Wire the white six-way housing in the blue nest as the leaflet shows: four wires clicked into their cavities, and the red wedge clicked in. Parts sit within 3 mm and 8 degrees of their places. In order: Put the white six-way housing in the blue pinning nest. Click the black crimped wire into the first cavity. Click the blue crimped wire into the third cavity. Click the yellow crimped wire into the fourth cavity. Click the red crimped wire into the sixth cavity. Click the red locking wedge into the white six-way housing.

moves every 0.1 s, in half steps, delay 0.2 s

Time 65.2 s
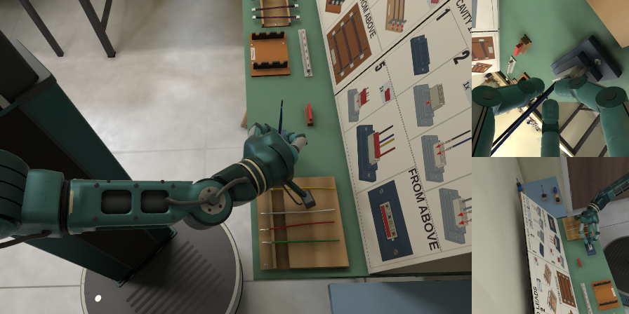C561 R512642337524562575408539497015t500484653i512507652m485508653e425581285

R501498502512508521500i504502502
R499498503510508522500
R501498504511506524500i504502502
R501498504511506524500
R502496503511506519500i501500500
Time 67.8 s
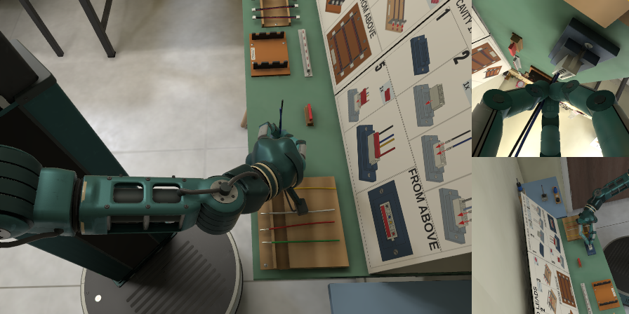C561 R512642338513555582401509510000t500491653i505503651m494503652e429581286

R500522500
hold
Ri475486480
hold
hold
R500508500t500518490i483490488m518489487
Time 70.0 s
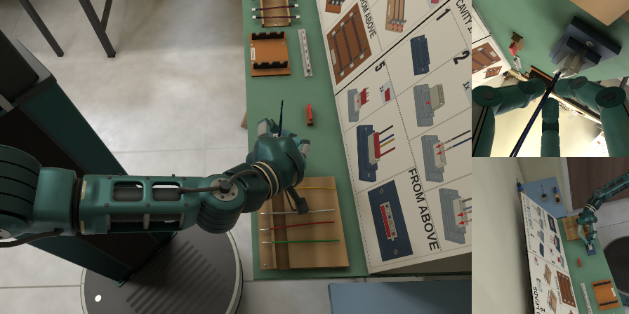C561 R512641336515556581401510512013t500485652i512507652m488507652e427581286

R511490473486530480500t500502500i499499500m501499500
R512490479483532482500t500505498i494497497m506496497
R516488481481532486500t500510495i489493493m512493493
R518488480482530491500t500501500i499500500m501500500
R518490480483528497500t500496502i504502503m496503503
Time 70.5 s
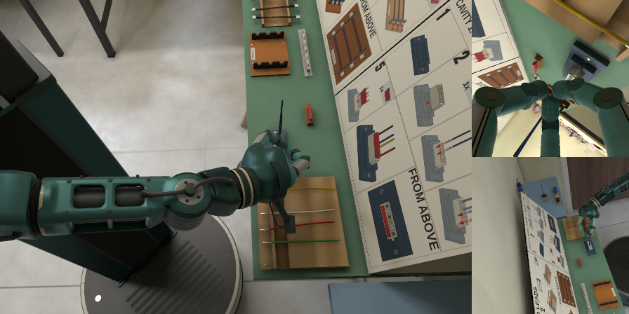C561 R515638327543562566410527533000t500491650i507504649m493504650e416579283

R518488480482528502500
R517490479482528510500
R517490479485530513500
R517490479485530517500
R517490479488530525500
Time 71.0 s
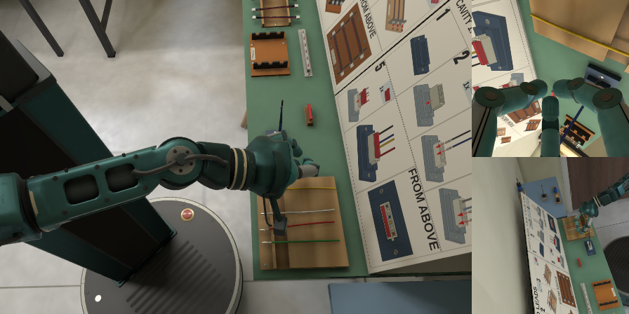C561 R520636321555572542420530552008t500487652i511506652m489506653e418579278

R513494477490530531500
R504500481492528537500
R493506486493524543500
R487508492494518548500
R489508498495512549500
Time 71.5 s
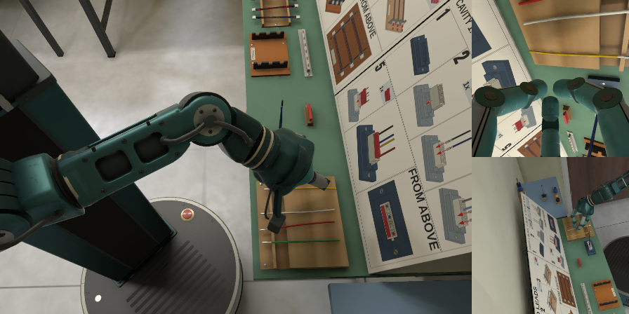C561 R521635315538590522429512569009t500487652i511506652m489506653e429581284

R493508500492508549500
R496506501491506547500
R497506499492506549500
R497506499492506552500
R497506499491506550500
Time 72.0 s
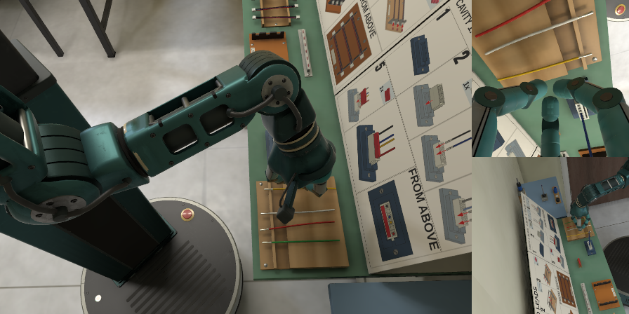C561 R517638315495599515436486575009t500487652i511506652m489506653e449580293

R498508501491506547500
R498510501491506547500
R498510501492506549500
R498508501493506543500
R497506499494504533500
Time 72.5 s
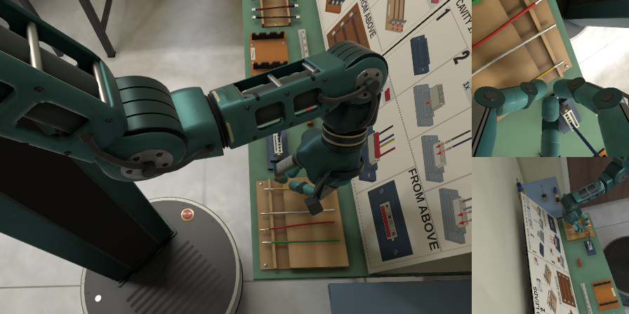C561 R515640315451587509452465580009t500487652i511506652m489506653e474570302

R494504499496502522500
R497502499498502511500
hold
hold
hold
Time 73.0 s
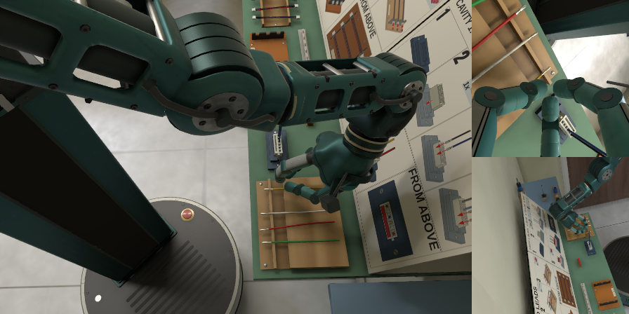C561 R515640315436577508461459583009t500487652i511506652m489506653e489560306

R499506498e494508499
R500516500e497518499
R500522500e497524499
R500518500e498522501
hold
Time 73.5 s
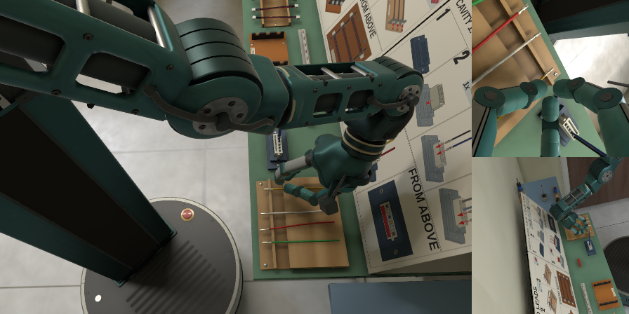C561 R515643315436577508461459583009t500487652i511506652m489506653e488563305

R500502500
hold
hold
R481514501
R464528500500498500500
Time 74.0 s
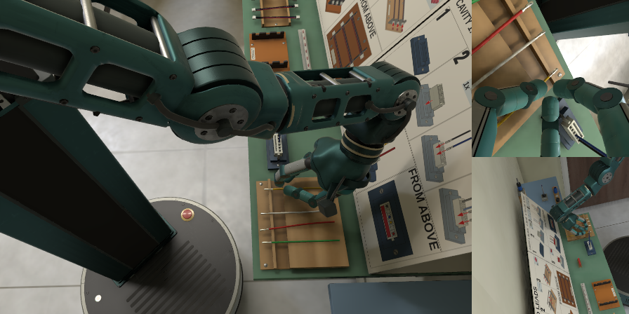C561 R514644315436577508461459583009t500487652i511506652m489506653e488564305

R470526499
R490516500
R500510500
hold
hold
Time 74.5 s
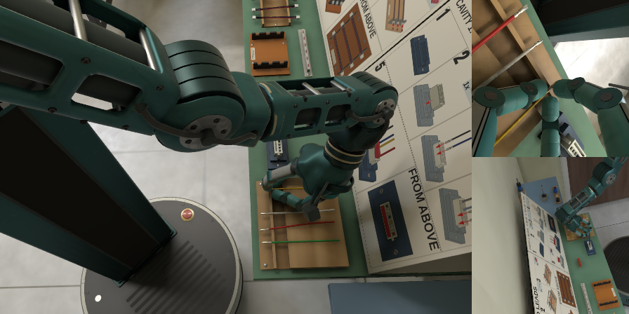C561 R509650315436577507460459582009t500487652i511506652m489506652e485567305

R500502500t500502500i498499500m502499500
Rt500504500i496498500m504498500
Rt500504500
Rt500504500i496497500m505497500
R497500499t500501500m502499499
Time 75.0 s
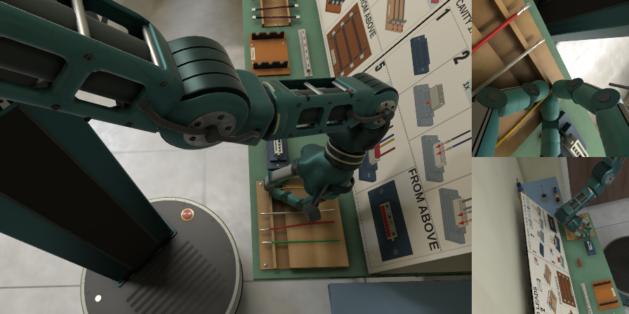C561 R510650315437577508461459582003t500490652i508505653m491505653e485567305

Rt500502499i497498498m504498497
hold
hold
hold
R497494499
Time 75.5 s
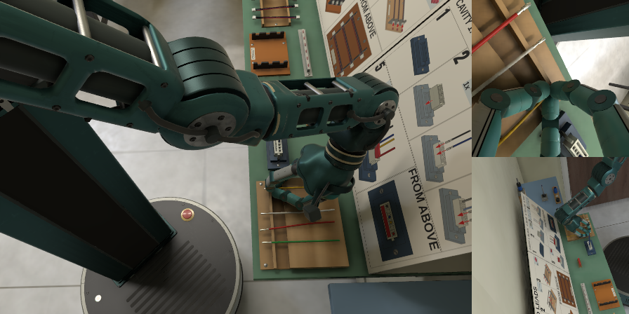C561 R510650315436577508461459582002t500491652i507504652m491505653e485567305

R497490499
R494492499
R490494500
R490498500
R491500501
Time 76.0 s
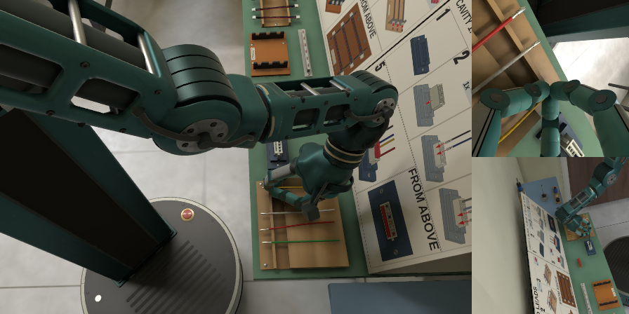C561 R508648315436577507460459582002t500491653i507504652m492505652e482569304

R493500500
hold
hold
hold
hold
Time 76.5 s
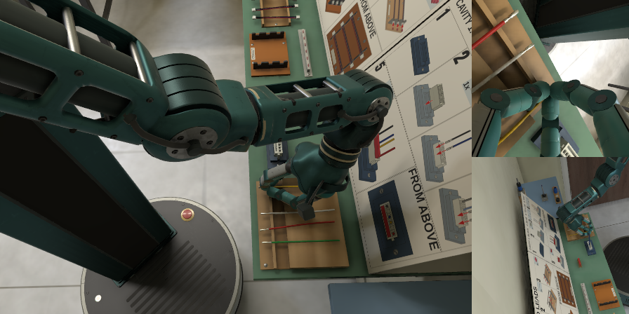C561 R507648315436577507460459582001t500491652i507504652m492505652e480570304

Rt500501499i499499499m501499499
Rt500499500i499500500m501500500
Ri501501500m499500500
Rt500498500i502501500m499501500
Rt500497500i503501500m498501500
hold
Rt500497501
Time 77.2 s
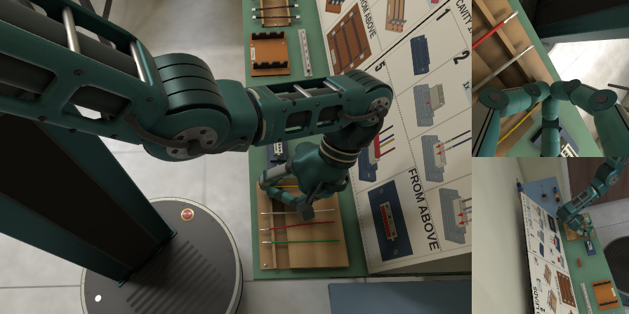C561 R507648315436577507461459582004t500490652i508505652m490506653e480570304

hold
Rt500497501
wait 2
R507492500t500497502
R514484500
R532482500t500499501i501500500
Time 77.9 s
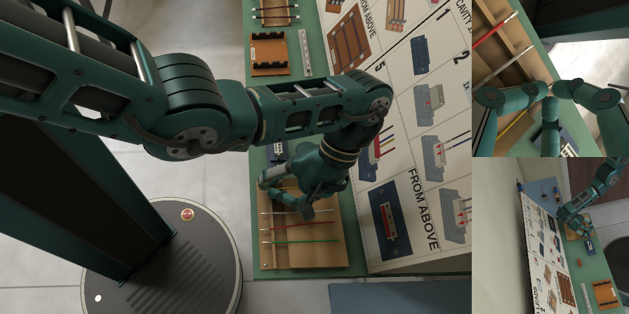C561 R507648315436577507461459582007t500488652i510506652m489506653e481570304

R542486501t500501499
R530490501
hold
hold
Ri501500500
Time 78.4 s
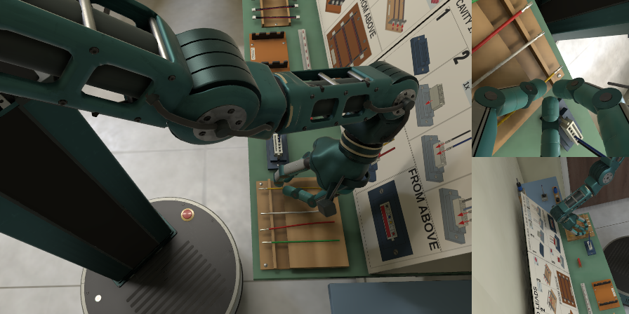C561 R515644315436577507461459582009t500487652i510506652m489506653e488564306

hold
hold
R483516500
R467530501500502500500
R472526502
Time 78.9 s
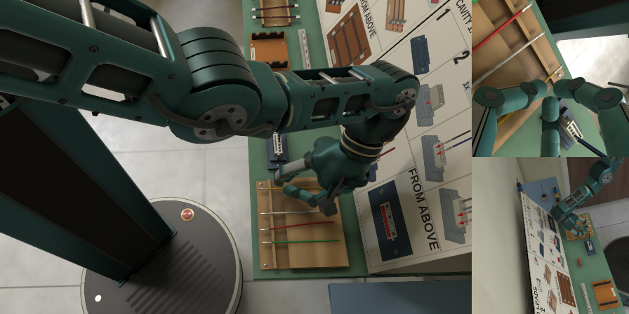C561 R514645315436577507460459582009t500487652i511506652m489506653e487565305

R488516501
R497510499
hold
hold
R500502500t500502500i498499500m502499500
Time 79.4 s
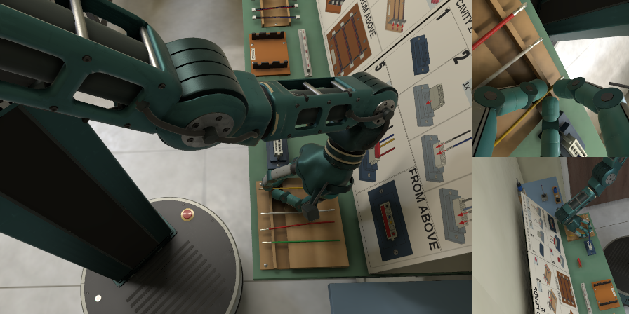C561 R509650315436577508461459583009t500487652i511506652m489506652e485567305

Rt500504500i496498500m504498500
hold
Rt500504501i496498500m505497500
Rt500499500i496498500m501499499
Rt500502499i497499499m504498498
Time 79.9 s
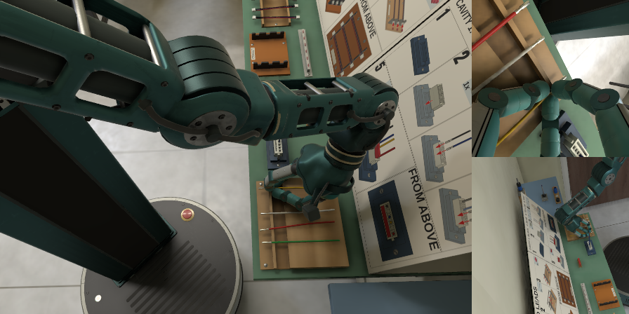C561 R510650315437577508461459583003t500490652i508505652m491505653e485566305

Ri498499498
Rt500502499
hold
Rt500502499i498499499m505497498
hold
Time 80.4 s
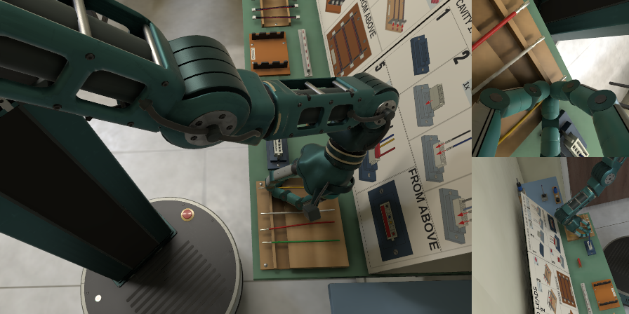C561 R510650315437577508461459583002t500491652i507504652m491505653e485566305

hold
R497492499e497494499
R497480499e497482499
R499476498e500476500
R500484500e500482500
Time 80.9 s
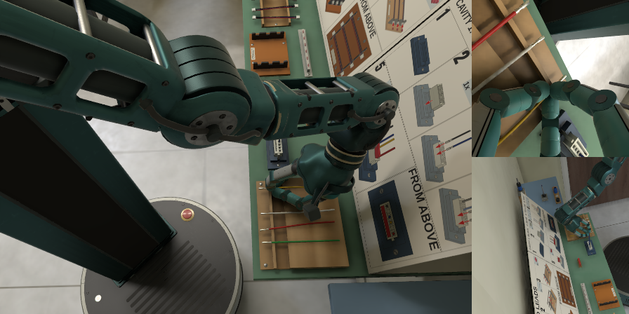C561 R510649315436577508461459583001t500491652i507504652m492505653e485565305

hold
hold
R503486501501498494500
R503474501502498489500
R500478500504496478500
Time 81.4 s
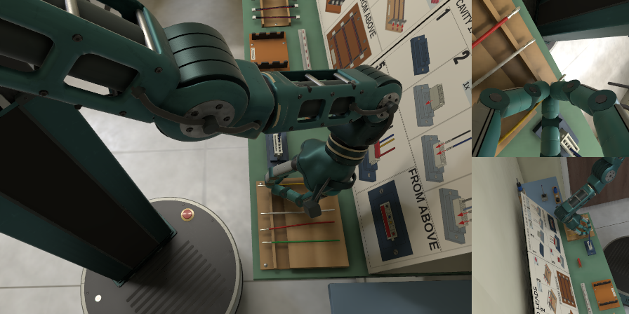C561 R510646315437577508461459583001t500490652i507504652m492505653e483565305

R501488502506492469500
R503494501506492467500
R504494502506492467500
R504496502506492467500
R506496501508494466500
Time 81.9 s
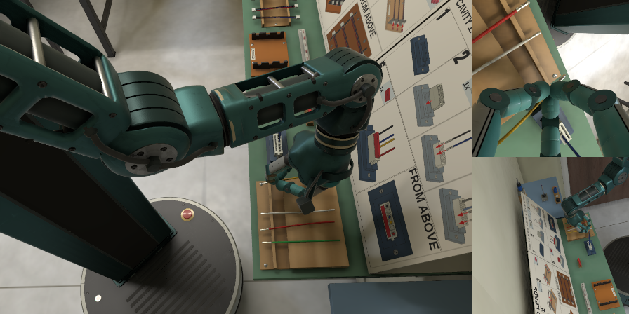C561 R511642316457590509447467578001t500490652i507504652m492505653e464575299

R503496501508494466500
R503494501505492465500
R503496501505492465500
R503496501508492466500
R504496502508492466500
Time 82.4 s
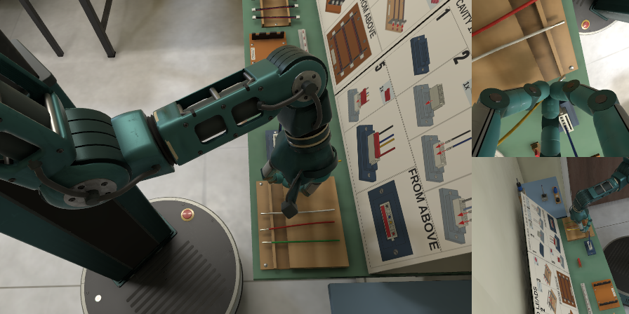C561 R513641316488599512433483572001t500490652i507504652m492505653e447580293

R506496501506492467500
R506496501505492468500
R507496503505490468500
R511494505505486468500
R512492504503484466500
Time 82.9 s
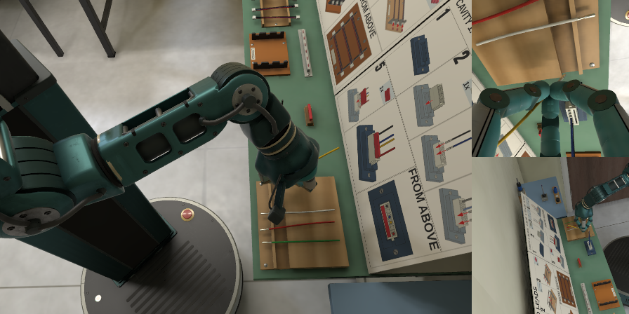C561 R516639317518597518425502566001t500490652i507504652m492505653e433581286

R515490504505484468500
R513490505504484471500
R513490508504482471500
R511492512505478472500
R506492515506476474500
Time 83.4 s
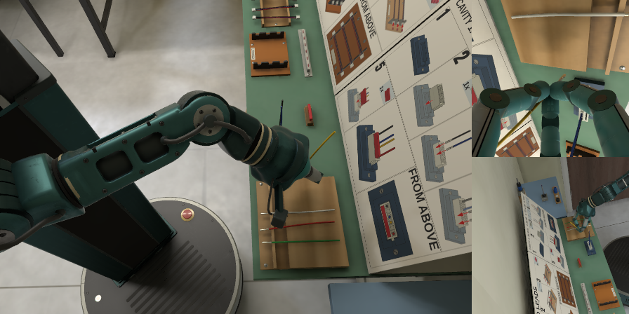C561 R520637318542587526419523555001t500490652i507504652m492505653e424580281

R498494518507474475500
R489498520508472480500
R485500520509470482500
R482500517510470486500
R481500518511470488500
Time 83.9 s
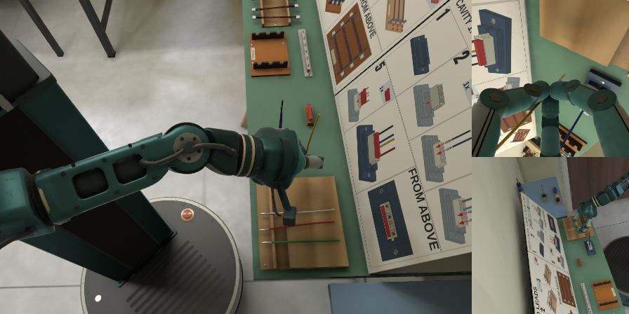C561 R520635324551574543415538536001t500490652i507504652m492505653e417579279

R482500517510472490500m503497497
R482502517511472495500m503497497
R482502517512470499500m503497498
R481504518509468503500m503497498
R484502516508470504500m503497498
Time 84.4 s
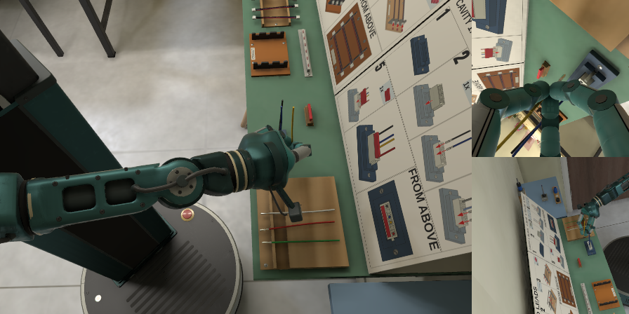C561 R515635329543565563411543516001t500490652i507504652m492505653e415579283

R487502513506476505500m503497498
R491502508505484504500m503497498
R495500503501490502500m503497498
Rm503497498
Rm503497498
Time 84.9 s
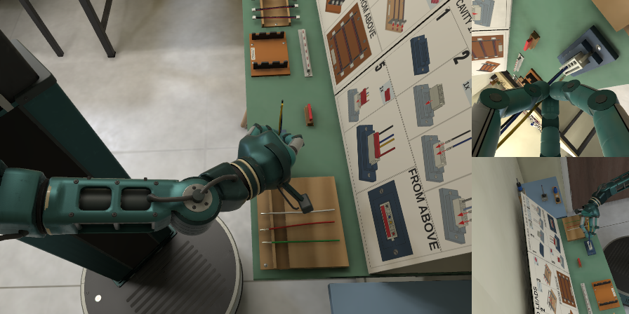C561 R510636333525562574408539499001t500490652i507504652m492505653e419580286

Rm503497498
Rm503497498
Rm503497498
Rm503497498
R501502502m503497498
R505514507m503497498
R507524510m503497498
R506520508m503497499
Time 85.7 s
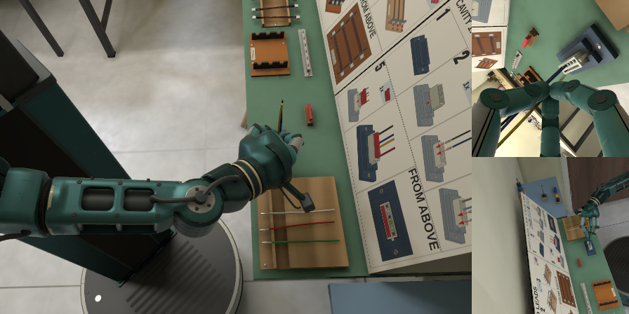C561 R511636333525562574408539498001t500490652i507504652m492505653e420580286

R505512504m503497499
R502506503m503497498
R499502503m503496498
R499502503m503497498
R500504500m502497498
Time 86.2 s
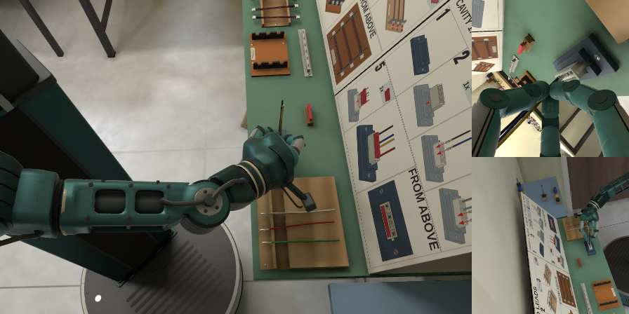C561 R512640335525562574408539498001t500490652i507504652m492505653e423581286

Rm502497498
Rm503497498
Rm503497498
Rm503497498
Rm503497498
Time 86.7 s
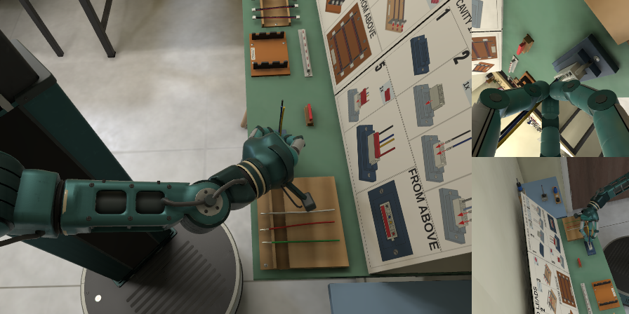C561 R512640335525562574408539498002t500491652i507504652m492505653e423581286

R500504500m503497499
R500508500m503497499
R500510500m503497498
R500508500m502497498
R500506500t500501500i499500500m501499500
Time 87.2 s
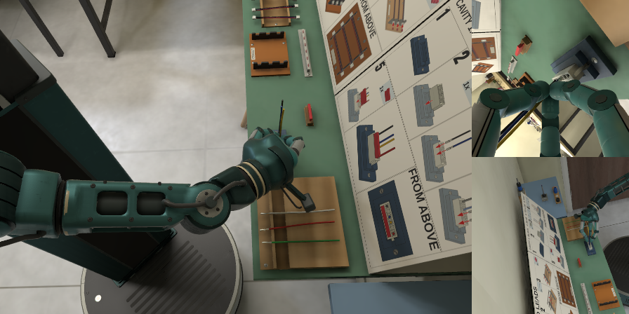C561 R512642335525562574408539498001t500490652i507504652m492505653e424581286

Rt500499500i501500500m499500500
Rt500498500i501501500m499501500
Rt500498500i502501500m498501500
Rt500497500i503502500m497501500
Rt500495500i506503500m494503500
